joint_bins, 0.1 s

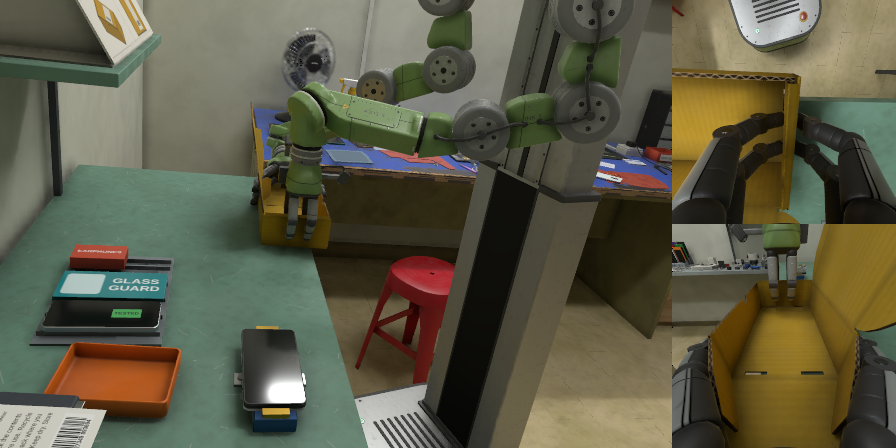R joints 50 -14 66 9 111 -141 14, 378 -247 869, 26 92 -30, 96 -27 0, 126, tips 18 -79 144, 18 77 144, -18 78 145, -18 -78 144. L joints -36 -13 70 37 38 -115 -32, 431 -54 871, 1 0 -100, 27 96 0, 3, tips 18 14 143, 18 -5 141, -18 -6 141, -18 13 144. Torso joints 776. Base. Camera 869 924 1336, -44 -82 -38, -90 42 13

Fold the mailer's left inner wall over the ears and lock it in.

128 128 128 128 128 128 128 255 128 128 128 128 128 128 128 128 128 128 128 128 128 129 127 128 127 129 127 0 128 129 129 128 126 129 128 126 129 128 131 129 128 128 128 128
